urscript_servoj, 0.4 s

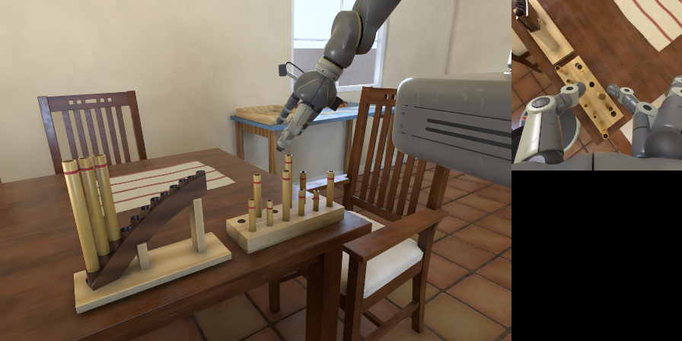R joints 43 43 50 126 -10 13 24, 550 130 229, 24 47 -85, 90 -45 0, 38, tips 0 -32 175, 30 125 157, 0 30 178, -30 125 157. Torso joints 866. Camera -145 426 402, 90 -28 -32, -31 -95 -3
servoj([0.7538, 0.7428, 0.8648, 2.1946, -0.1696, 0.2237, 0.4135])
rq_move(192)
set_thumb([0.000, -0.032, 0.175])
set_index([0.030, 0.125, 0.157])
set_middle([0.000, 0.030, 0.178])
set_ring([-0.030, 0.125, 0.157])
set_torso([0.866])

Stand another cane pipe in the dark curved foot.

servoj([0.7792, 0.7704, 0.8415, 2.1806, -0.1864, 0.2227, 0.3854])
rq_move(191)
set_thumb([0.000, -0.033, 0.175])
